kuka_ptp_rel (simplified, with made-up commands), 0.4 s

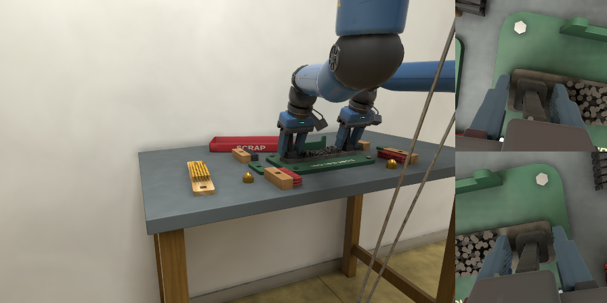R joints -19 -3 94 -7 -72 20, 474 -108 869, 34 0 -94, -1 -100 0, 46. L joints -19 -3 94 -7 -72 20, 475 106 870, 34 0 -94, -1 -100 -1, 46. Torso joints 812. Base. Camera -257 553 1083, 92 -31 -25, -33 -94 -3

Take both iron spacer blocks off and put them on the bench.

R: PTP_REL {A1 -0.01, A2 0.08, A3 -0.07, A4 -0.03, A5 -0.06, A6 0.02}
R: GRIP(19.5)
L: PTP_REL {A1 0.25, A2 -0.01, A3 -0.08, A4 0.51, A5 0.23, A6 -0.22}
L: GRIP(19.5)
